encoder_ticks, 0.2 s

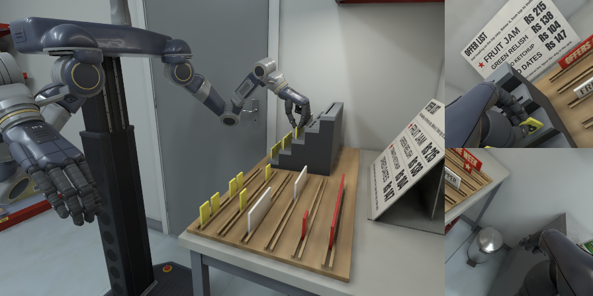R joints 105 45 -52 121 65 -101 -10, 320 -422 176, 0 0 -100, 100 0 0, 96, tips 15 -12 123, 21 106 124, 4 106 125, -13 107 122, -28 104 102. L joints 54 53 -54 105 35 -90 19, 533 287 180, 8 5 -100, -100 -1 -8, 2, tips 14 -37 124, 23 -54 125, 6 -55 125, -10 -43 55, -22 -42 51. Torso joints 616. Base. Camera 729 -638 378, -46 84 -29, 88 47 -3
3241,2557,1452,3427,2785,896,1929,96,15,-12,123,21,106,124,4,106,125,-13,107,122,-28,104,102,2662,2648,1438,3245,2446,1020,2262,2,14,-37,124,23,-54,125,6,-55,125,-10,-43,55,-22,-42,51,616,0,0,2048

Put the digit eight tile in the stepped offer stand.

3241,2557,1452,3427,2785,896,1929,96,15,-12,123,21,106,124,4,106,125,-13,107,122,-28,104,102,2663,2645,1437,3249,2443,1024,2262,4,14,-36,124,24,-56,125,6,-57,125,-10,-42,56,-22,-42,51,616,0,0,2048
